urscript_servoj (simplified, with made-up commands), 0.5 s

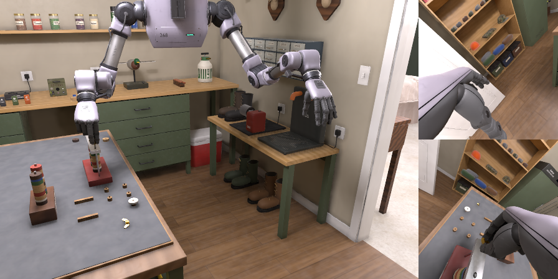R joints -1 23 113 22 -73 4, 476 -359 187, 0 0 -100, 100 9 0, 5, tips 15 34 125, 21 53 125, 5 55 125, -12 43 56, -28 40 51. L joints 24 25 91 25 -78 0, 592 425 253, 0 0 -100, -100 0 0, 96, tips 15 12 123, 26 -105 124, 5 -106 125, -16 -106 122, -40 -102 103. Torso joints 754. Base. Camera 1568 -179 584, -91 20 -36, 21 98 0
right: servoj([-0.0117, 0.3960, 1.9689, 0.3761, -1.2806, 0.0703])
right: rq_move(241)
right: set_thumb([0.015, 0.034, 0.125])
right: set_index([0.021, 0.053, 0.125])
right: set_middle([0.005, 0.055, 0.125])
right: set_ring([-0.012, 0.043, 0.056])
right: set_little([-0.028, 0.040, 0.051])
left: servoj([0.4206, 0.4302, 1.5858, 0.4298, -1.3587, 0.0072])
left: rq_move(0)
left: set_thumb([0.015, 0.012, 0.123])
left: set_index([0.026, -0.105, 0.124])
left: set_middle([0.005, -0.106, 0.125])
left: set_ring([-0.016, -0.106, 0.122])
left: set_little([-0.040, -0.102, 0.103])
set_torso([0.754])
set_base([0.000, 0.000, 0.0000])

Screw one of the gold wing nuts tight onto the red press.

right: servoj([-0.0148, 0.3850, 1.9571, 0.3685, -1.2678, 0.0617])
right: rq_move(255)
right: set_thumb([0.016, 0.050, 0.120])
right: set_index([0.021, 0.049, 0.123])
right: set_middle([0.005, 0.044, 0.120])
right: set_little([-0.027, 0.039, 0.051])
